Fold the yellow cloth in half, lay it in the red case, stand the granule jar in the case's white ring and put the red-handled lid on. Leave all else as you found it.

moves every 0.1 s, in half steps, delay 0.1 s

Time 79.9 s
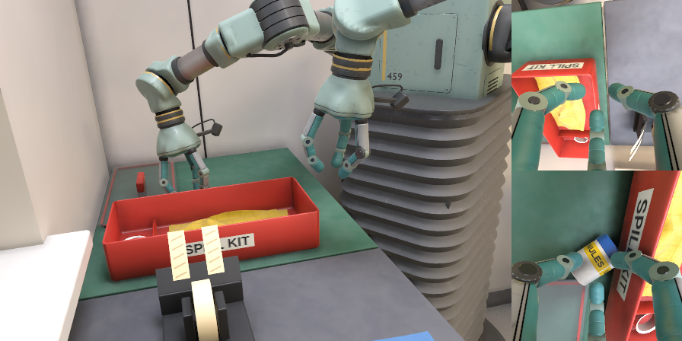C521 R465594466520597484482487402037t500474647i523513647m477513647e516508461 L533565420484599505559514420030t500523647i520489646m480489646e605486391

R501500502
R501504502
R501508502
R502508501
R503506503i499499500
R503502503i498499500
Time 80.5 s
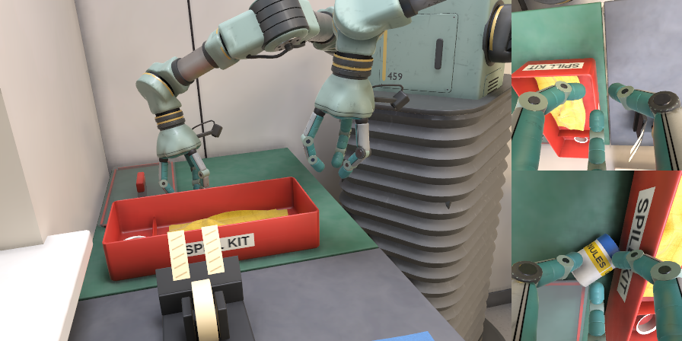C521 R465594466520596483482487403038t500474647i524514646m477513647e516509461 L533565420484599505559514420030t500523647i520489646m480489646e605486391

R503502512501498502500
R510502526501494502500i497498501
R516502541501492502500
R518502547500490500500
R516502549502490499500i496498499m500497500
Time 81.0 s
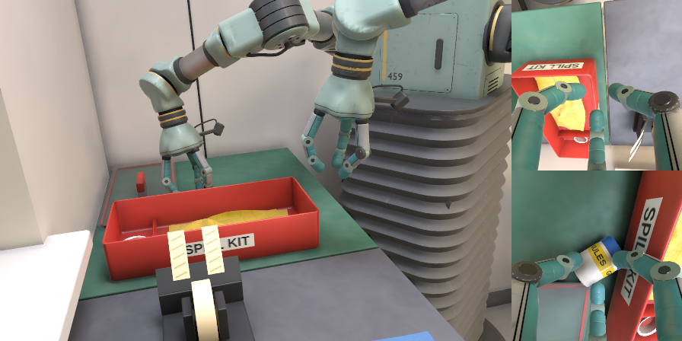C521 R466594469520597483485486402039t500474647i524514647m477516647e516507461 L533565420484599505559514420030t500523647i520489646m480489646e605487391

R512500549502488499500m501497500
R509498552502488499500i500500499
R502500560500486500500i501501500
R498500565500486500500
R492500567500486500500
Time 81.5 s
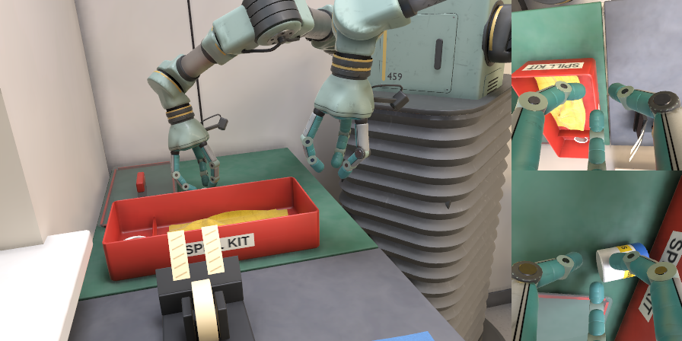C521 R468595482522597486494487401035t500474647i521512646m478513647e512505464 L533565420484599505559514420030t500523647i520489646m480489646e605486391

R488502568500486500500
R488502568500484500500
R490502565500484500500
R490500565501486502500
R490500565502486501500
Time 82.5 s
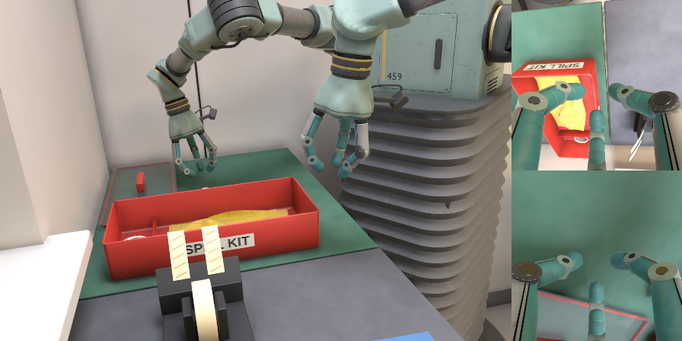C521 R463597510524597491517486402035t500474647i522513647m478512647e496504477 L533565420484599505559514420030t500523647i520489646m480489646e605486391

hold
R507488481502494499500t500493500i507504500m493504500
R512476461502486499500t500484500i514508500m486508500
R516466439502480499500
R519462430502478499500i509505500
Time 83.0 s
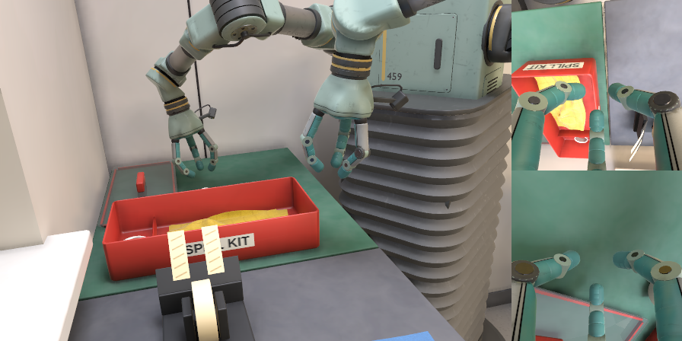C521 R464595507525597492520487403048t500467647i527516647m473515647e498503475 L533565420484599505559514420030t500523647i520489646m480489646e605487391

R520466424502478499500
R520470424502478499500m498501500
R520480426502478499500e546492470
R519486428502478499500
R518494430502478499500
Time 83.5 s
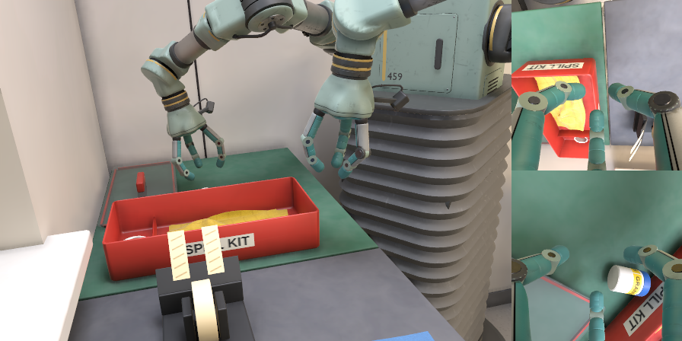C521 R468588490526597499538489408067t500458647i536521647m464521647e511499466 L533565420484599505559514420030t500523647i520489646m480489646e605486391

R518500432502480499500
R518504439502482499500
R515502450500486500500
R508500471
hold
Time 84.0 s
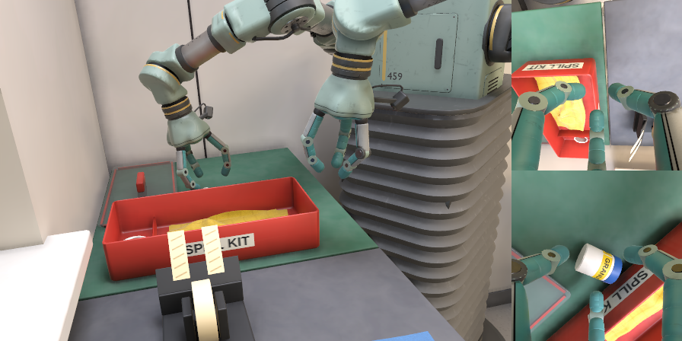C521 R472588474526596505552491415068t500458647i536521647m464521647e519501461 L533565420484599505559514420030t500523647i520489646m480489646e605486391

R502498499
hold
hold
R501514502
R501530502
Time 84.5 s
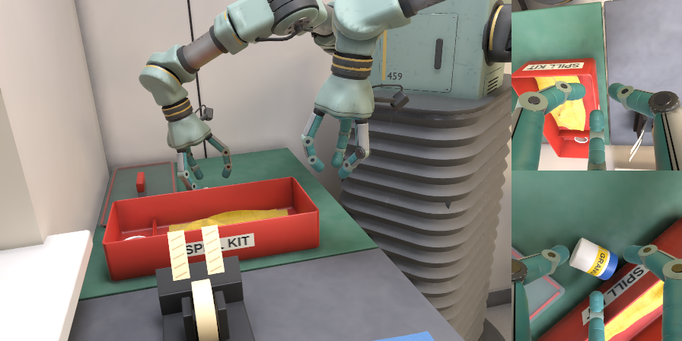C521 R472589473526596505553490416068t500458647i536521647m464521647e520501460 L533565420484599505559514420030t500523647i520489646m480489646e605486391

R501542504
R499542504
R501542504
R501538502
R501524502
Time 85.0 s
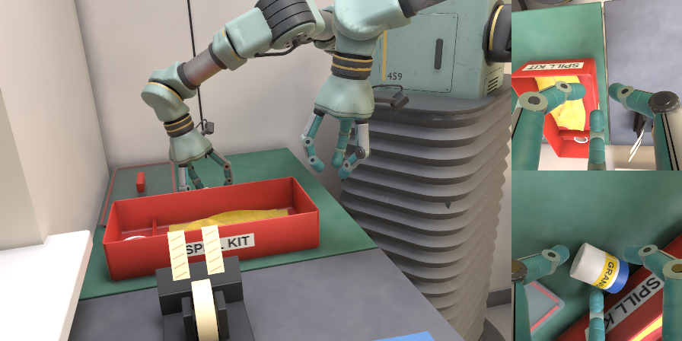C521 R472598473526596505553490416068t500458647i536521647m464521647e518508460 L533565420484599505559514420030t500523647i520489646m480489646e605486391

R501508502
hold
hold
Rt500505500i496498500m504498500
Rt500513500i489494500m511494500
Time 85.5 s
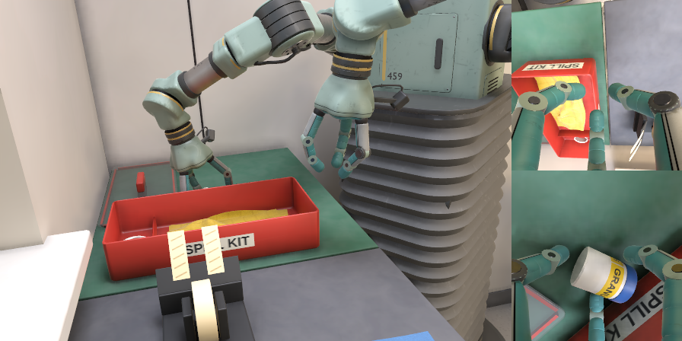C521 R472601473526596505553490416068t500458647i536521647m464521647e518510460 L533565420484599505559514420030t500523647i520489646m480489646e605486391

Ri489494500
Rt500513500i489493500m511494500
Rt500509500i498498500m505497500
Rt500503499i494497498m505497498
Rt500506496i488494495m511494495
Rt500509495i483491493m515492493
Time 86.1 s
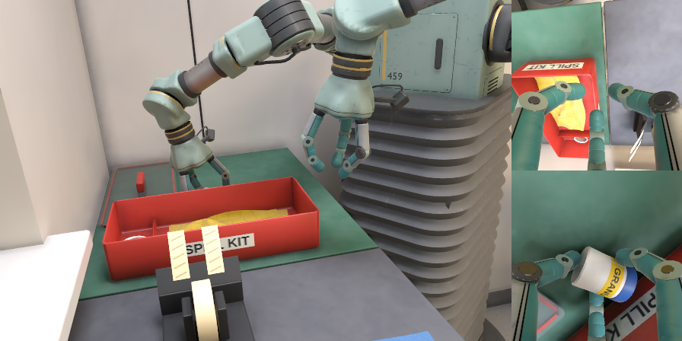C521 R472601473526597505553490416046t500472648i528516648m472516648e518510460 L533565420484599505559514420030t500523647i520489646m480489646e605486391

Ri485492494m515493494
hold
Ri485493494m514494495
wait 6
Ri485494494m515495495
hold
hold
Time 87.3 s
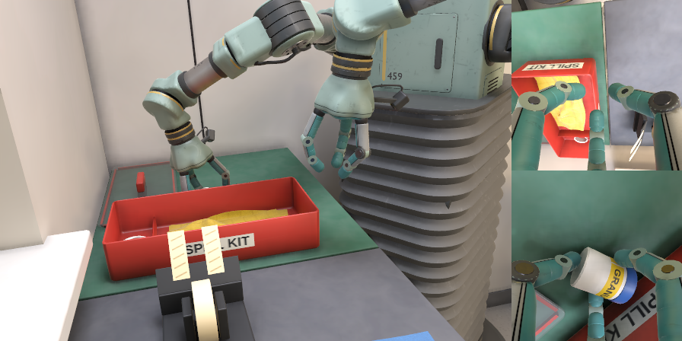C521 R472601473526597505553490416044t500472646i527515646m473515646e518510459 L533565420484599505559514420030t500523647i520489646m480489646e605486391

R501484518496492501500
R496472538495484504500e489468512
R492472565491478507500
R491482584490474509500
R489492601488470510500
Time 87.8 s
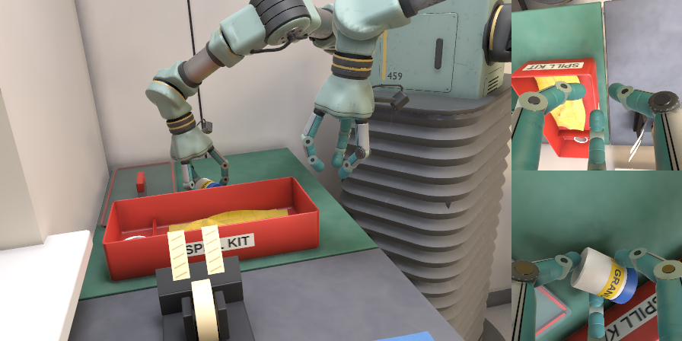C521 R471598481522597503562489422044t500472646i527515646m473515646e516505461 L533565420484599505559514420030t500523647i520489646m480489646e605486391

R487494606489466512500
R485496608489466512500
R486498604491466511500e443468554
R491502586492472509500i484495495m515495495
R495508562493480506500
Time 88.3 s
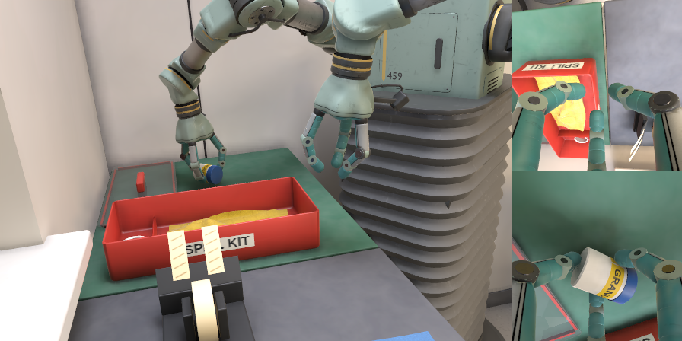C521 R467597506513599499581488443044t500472646i527515646m473515646e505497471 L533565420484599505559514420030t500523647i520489646m480489646e605486391

R498514542495486504500
R498518528497488503500
R501512516499492502500 L502498499
hold
hold
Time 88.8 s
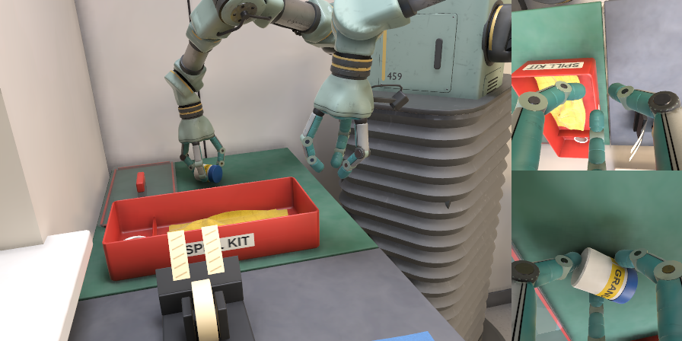C521 R465601514511599497587489452044t500473646i527516647m473515646e497496479 L533565420484599505559514420030t500523647i520489646m480489646e605486391

hold
Rt500505498i487495496m512497496
R502498499t500502499i496498499m504499499
R502500501t500499500i501500500m499500500
Rt500498500i502501500m498501500
R502498501t500497500i502502500m497501500
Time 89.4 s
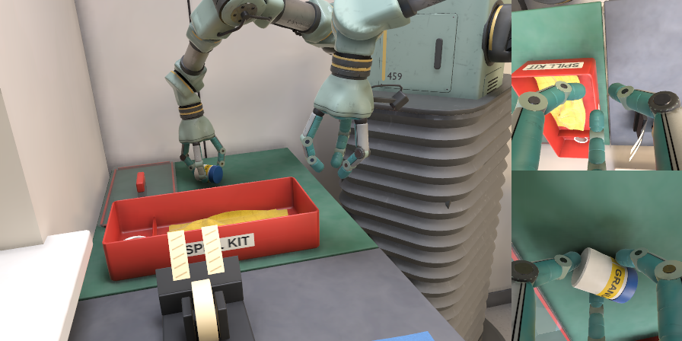C521 R466601514511599497587489452047t500471646i529516647m472516647e497496479 L533565420484599505559514420030t500523647i520489646m480489646e605486391

Rt500496500i503502500m497502500
Rt500487501i509506500m491506500
Rt500482501i513508500m487508500
Rt500484501
Rt500491500
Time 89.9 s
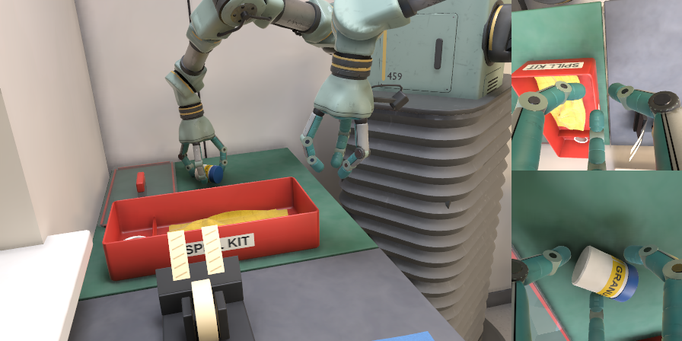C521 R466601514511599497587489452073t500456647i539522647m461522647e497496479 L533565420484599505559514420030t500523647i520489646m480489646e605486391

hold
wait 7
R502492501
R502472501501508502500
R504452499501514504500
R506452498502520506500
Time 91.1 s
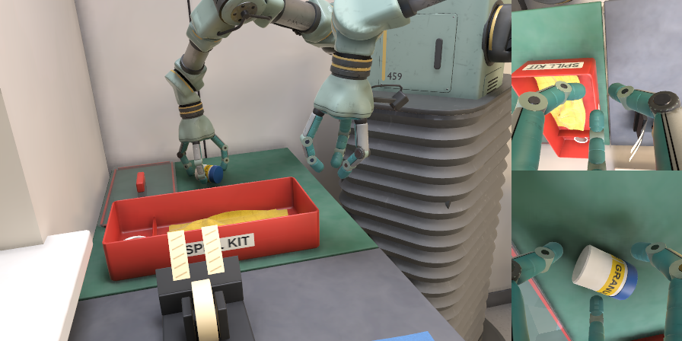C521 R466600514510599497586489450083t500450647i543525647m457524647e498495479 L533565420484599505559514420030t500523647i520489646m480489646e605486391

R510464497502522506500
R510482497502528506500
R506490498502534508500
R506494498502538508500
R506494498503538510500
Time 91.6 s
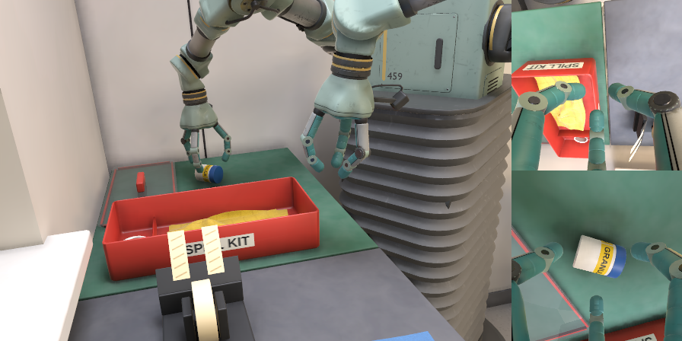C521 R467593513505600497574494433083t500450647i543525647m457524647e503492475 L533565420484599505559514420030t500523647i520489646m480489646e605486391

R508494500505538509500e523514477
R508496500504538507500
R508496498502538508500
R508496498503538510500
R506496498503538510500
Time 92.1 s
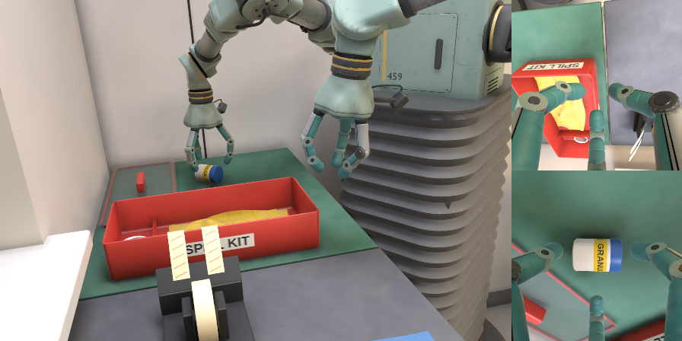C521 R468592513497600499550500413083t500450647i543525647m457524647e508494470 L533565420484599505559514420030t500523647i520489646m480489646e605487391

R508496498503538510500
R506496498502538508500
R508496498502538508500
R508498500504538507500e527520478
R508498500505536509500
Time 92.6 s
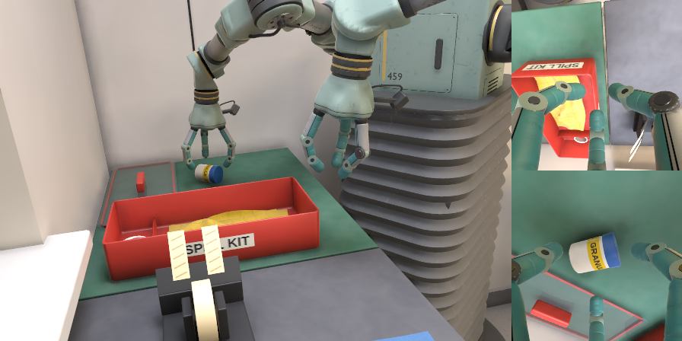C521 R469592512491599503519505402083t500450647i543525647m457524647e515499464 L533565420484599505559514420030t500523647i520489646m480489646e605487391

R504496499502524506500
hold
hold
hold
hold
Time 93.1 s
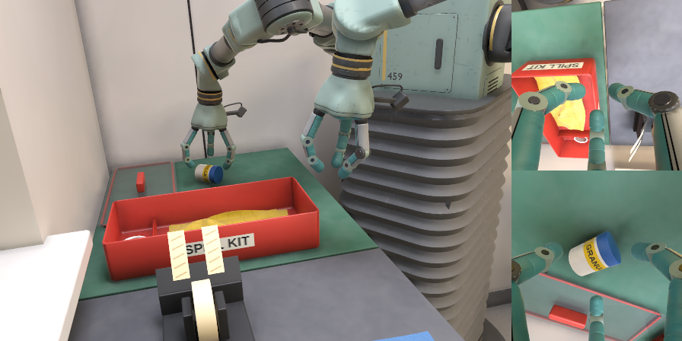C521 R469592512488599507502507400083t500450647i543525647m457524647e518501461 L533565420484599505559514420030t500523647i520489646m480489646e605486391

R502518501t500504500i497498500m504498500
R503536503500502500500t500512500i490494500m511494500
R503548503t500512500i490494500
R501544504501504502500t500512500i490494500m511494500
R501528504t500512500i489494500m511494500
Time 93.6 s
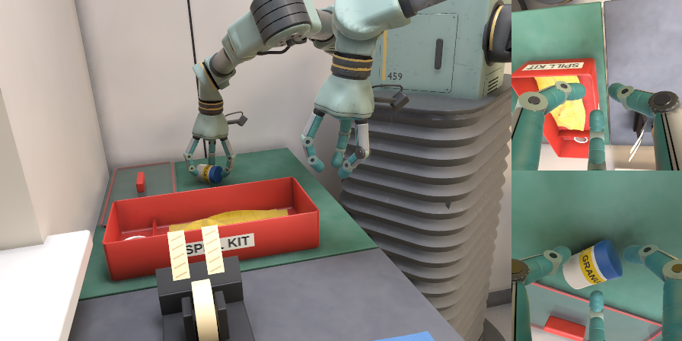C521 R469599512488599507501507400063t500461647i535520647m466520647e517507461 L533565420484599505559514420030t500523647i520489646m480489646e605487391

Rt500502499i497498499m502499499
R502500501t500506498i492495498m507496498
Rt500508497i491494496m510494496
Rt500509498i490494497m511493497
Rt500509498
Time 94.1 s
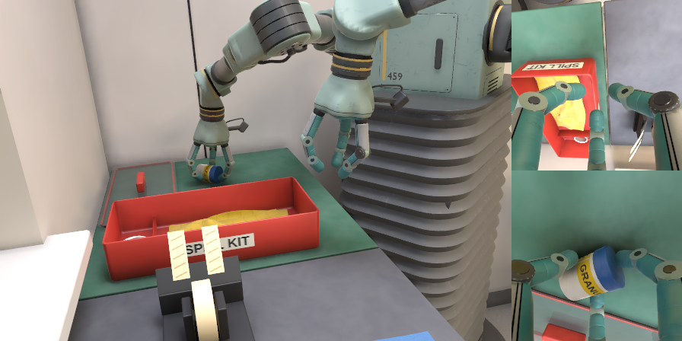C521 R469601512487599507500507400047t500468646i527515646m472516646e516511460 L533565420484599505559514420030t500523647i520489646m480489646e605486391

Rt500508498
hold
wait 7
R502464501
R505434503e507442510
R510426507499498496500e509430510
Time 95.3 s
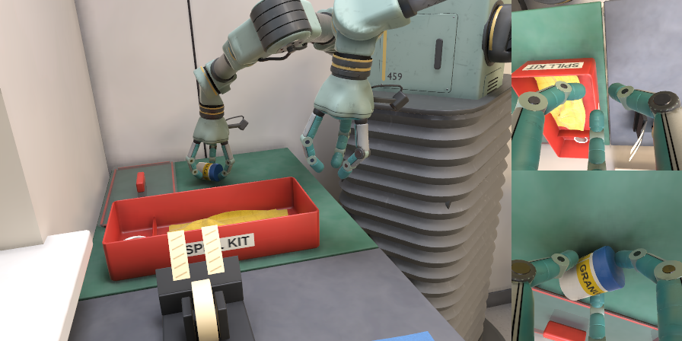C521 R469598512487599507500508400046t500469646i526515646m473516646e517509460 L533565420484599505559514420030t500523647i520489646m480489646e605487391

R520442513500494492500
R521462517499488482500
R519476515499482473500
R517488516499478467500
R517492516500478465500i491496497m509492496
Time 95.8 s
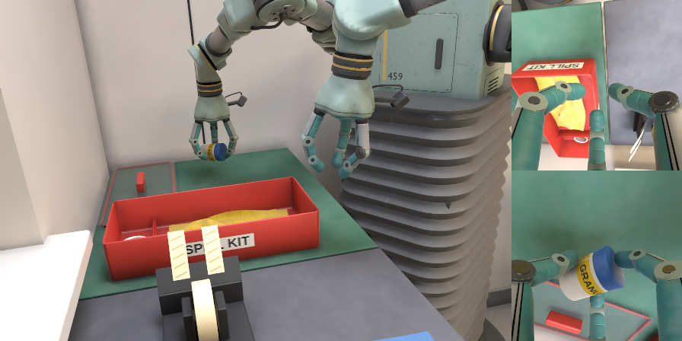C521 R474587515500600506510506401046t500469646i526515646m473516646e515495465 L533565420484599505559514420030t500523647i520489646m480489646e605487391

R519494515498478465500
R519496515499478467500
R521498517499476467500
R521498515498476465500
R521500515498478465500
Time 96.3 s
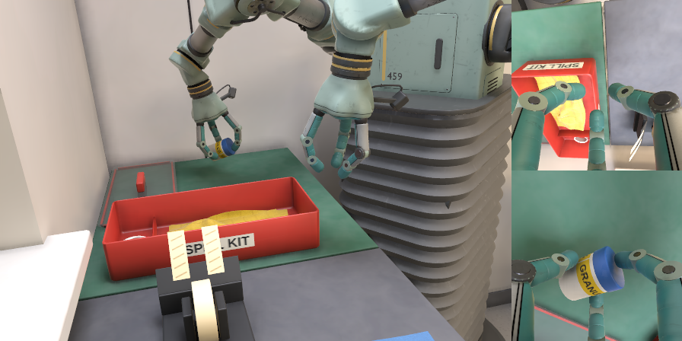C521 R479587518527596508530500405046t500469646i526516646m472516646e506492472 L533565420484599505559514420030t500523647i520489646m480489646e605487391

R519500515498478465500
R521500517501478466500
R521500515501478466500
R521500515499478467500
R521500515498476465500i493495498m511494497
